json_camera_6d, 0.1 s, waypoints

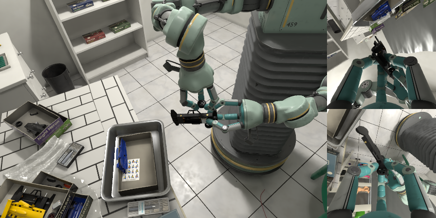R 110 -16 611, 26 62 74, 89 -45 6, 19, tips 0 -16 146, 16 9 146, -16 8 146. L 146 24 655, -97 7 25, -11 76 -63, 5, tips 0 17 145, 4 -5 142, -6 -5 142. Camera 1468, -8 -67 -74
{"right": {"position": [0.110, -0.016, 0.611], "rotation": [-0.365, -0.642, 0.675, 0.893, -0.447, 0.057], "gripper": 0.019, "thumb": [0.000, -0.016, 0.146], "index": [0.016, 0.009, 0.146], "middle": [-0.016, 0.008, 0.146]}, "left": {"position": [0.146, 0.024, 0.655], "rotation": [0.236, 0.641, 0.730, -0.113, 0.765, -0.635], "gripper": 0.005, "thumb": [0.000, 0.017, 0.145], "index": [0.004, -0.005, 0.142], "middle": [-0.006, -0.005, 0.142]}}

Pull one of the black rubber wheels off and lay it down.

{"right": {"position": [0.053, -0.036, 0.653], "rotation": [-0.439, -0.611, 0.659, 0.866, -0.483, 0.129], "gripper": 0.005, "thumb": [0.000, -0.007, 0.142], "index": [0.002, 0.002, 0.139], "middle": [-0.002, 0.003, 0.139]}, "left": {"position": [0.146, 0.024, 0.655], "rotation": [0.235, 0.641, 0.730, -0.113, 0.764, -0.635], "gripper": 0.023, "thumb": [0.000, -0.011, 0.128], "index": [-0.019, 0.015, 0.116], "middle": [0.017, 0.013, 0.117]}}
